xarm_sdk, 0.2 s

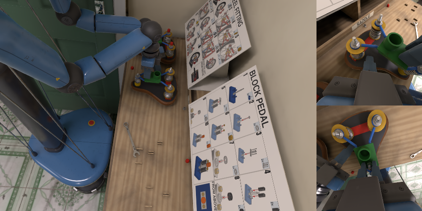R 444 68 130, 0 0 -100, -11 -99 0, 19. L 500 118 66, 37 -64 -68, -87 -50 -1, 0. Base. Camera 432 -544 865, 7 52 -85, 99 3 11
right.set_servo_cartesian([444.2, 67.7, 129.5, 179.8, -0.2, -6.3])
right.set_gripper_position(169)
left.set_servo_cartesian([500.0, 118.3, 66.4, -179.5, -47.5, -60.4])
left.set_gripper_position(0)
base.move(0.0, 0.0, 0.0)

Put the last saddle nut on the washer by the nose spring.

right.set_servo_cartesian([445.3, 67.8, 128.2, 179.8, -0.2, -6.3])
left.set_servo_cartesian([499.2, 118.0, 62.3, -179.8, -46.9, -60.3])
left.set_gripper_position(3)
base.move(0.1, 0.0, 0.0)
